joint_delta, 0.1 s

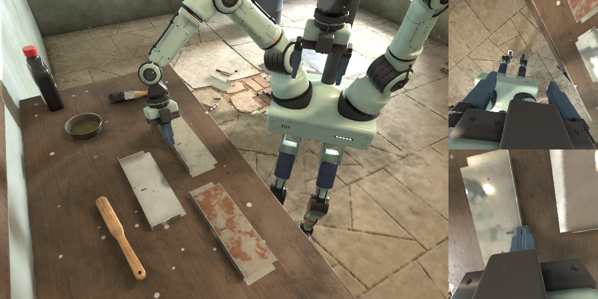R joints 29 21 -20 96 22 50 -110, 344 -460 906, 23 26 -94, 74 -67 0, 1. L joints -48 21 3 80 -17 93 52, 292 -58 1189, 0 0 -100, 0 -100 0, 94. Torso joints 340. Camera 991 -79 1583, -68 -21 -70, -29 96 0

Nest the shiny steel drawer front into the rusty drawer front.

R481473494492479529531499 L500499500501500500500500
